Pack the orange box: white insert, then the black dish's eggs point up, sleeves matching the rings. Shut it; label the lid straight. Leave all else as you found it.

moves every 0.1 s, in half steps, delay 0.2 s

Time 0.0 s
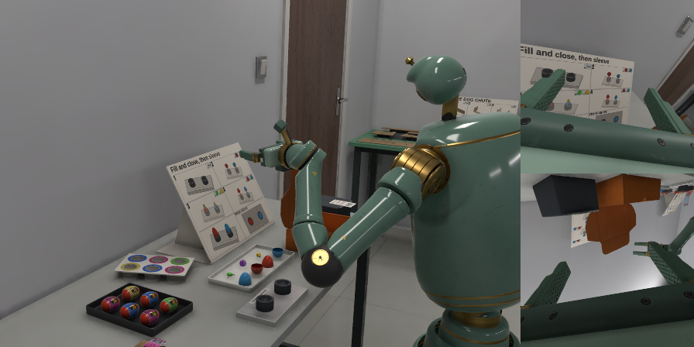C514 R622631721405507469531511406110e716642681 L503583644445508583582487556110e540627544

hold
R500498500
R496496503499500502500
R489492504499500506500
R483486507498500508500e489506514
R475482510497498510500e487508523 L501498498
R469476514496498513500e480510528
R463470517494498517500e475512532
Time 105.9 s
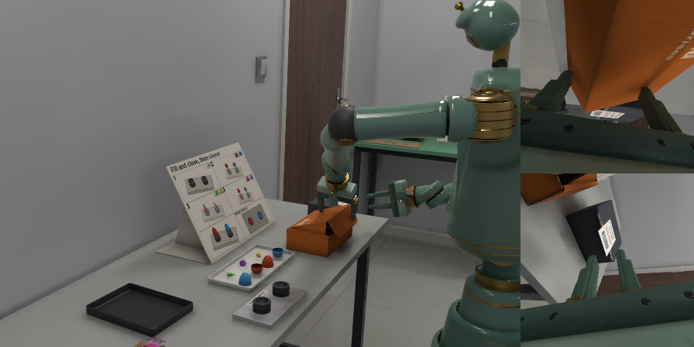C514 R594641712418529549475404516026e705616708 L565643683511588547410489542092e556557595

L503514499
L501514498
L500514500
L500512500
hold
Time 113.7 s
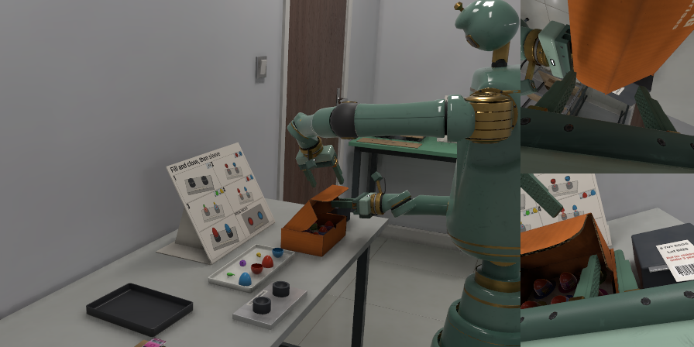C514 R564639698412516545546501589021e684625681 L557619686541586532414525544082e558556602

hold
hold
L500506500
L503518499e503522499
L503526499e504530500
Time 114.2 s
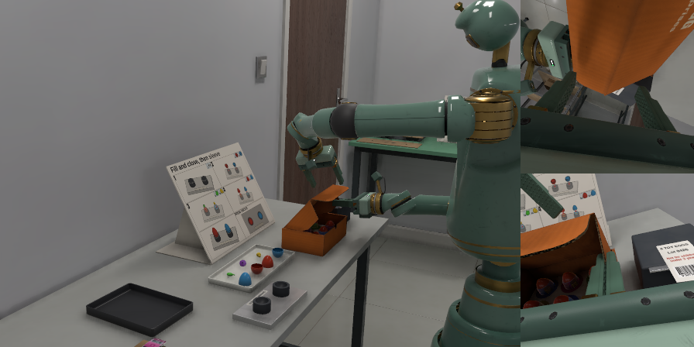C514 R565639698412516546546501589001e684625681 L557619686540586532414524544082e558556602

L500526500
L500526500
L497526501
L494524504
L491524505
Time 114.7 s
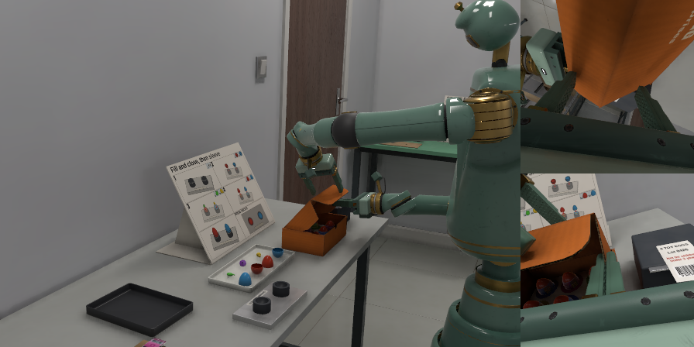C514 R565639698412516546546501589001e684625681 L557627686541586532414524544082e560562603

L488522505
L486520506
L488514505499500502493
L492510503
R500498496498500499500 L495508502501498503492
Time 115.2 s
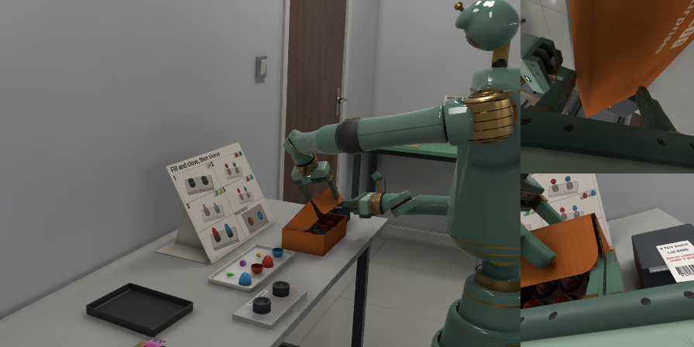C514 R565639699413516546547501589001e684625681 L554632688541585532414525545077e564566608

R502498496 L499508502
hold
hold
R501498498497498501517
hold
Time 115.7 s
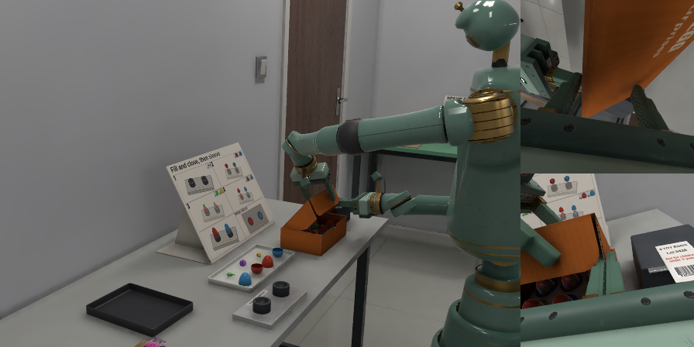C514 R565639698413516546547500588001e684625680 L554632688540586532414524544069e564567608

R499498497
L502502501500500500497
R504498495500500500500 L502502501500500500496
R516496490
R528492483
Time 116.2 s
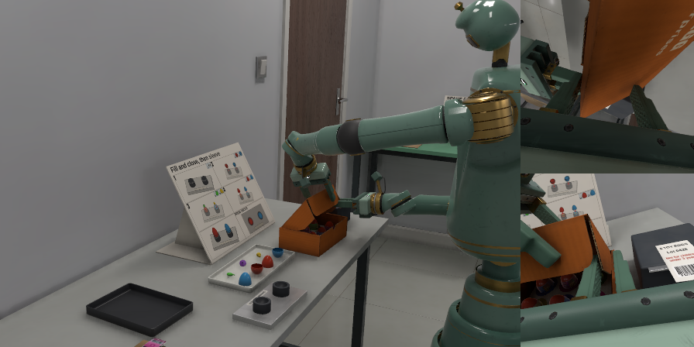C514 R565639698413516546547501588018e684625680 L553633688540586532414524544066e564566608

R539490479e538498496
R544488477e542496496 L502504501503498504500
R548488474503500499500e546494493 L505512498505498512500
R547492481513498491500e543492499 L511516496508498520503
R544496492528496483500 L512516495511500523500
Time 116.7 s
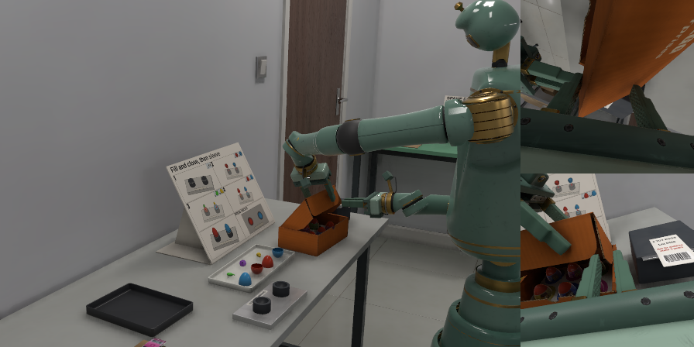C514 R575637693413517546547500589018e694624678 L554633688537587534413520545066e562566606

R539500506540494477500 L512516495513500524500
R534502517547492472500 L512518495513500524500
R528504525551492469508 L509518495512500521500
R524504527552492467500e514494549 L508516497510500520500e493488483
R523506527552490467500 L508514497508500515500e494488490
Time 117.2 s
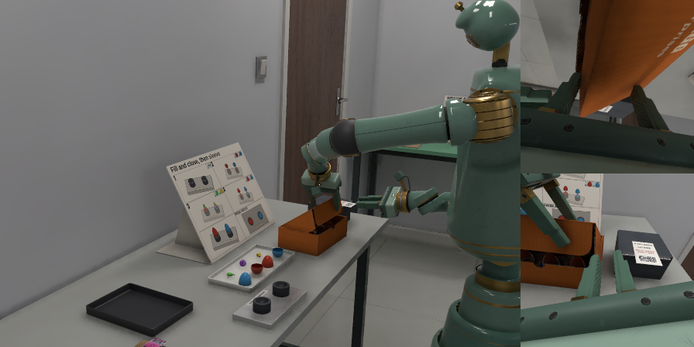C514 R585637695414520547535458584018e703622685 L556638687517588544411494545069e558565595

R522504528552490467500 L506512496505500509500
R523504527550490466500 L506510496502500505500
R523506527550488466500 L504508497
R523506527550488466500 L504508497
R524506529549488468500e508482553
